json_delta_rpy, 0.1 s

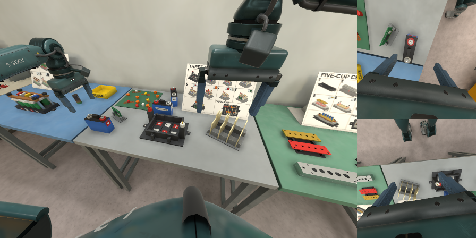R 343 -78 336, 0 0 -100, 0 100 0, 110. L 513 477 204, 1 -1 -100, -99 12 -1, 96. Base. Camera 113 8 495, 75 8 -66, 10 -99 0

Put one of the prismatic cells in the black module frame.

{"left": {"position": {"x": 10.6, "y": 3.4, "z": -15.6}, "grip": 0.51}}
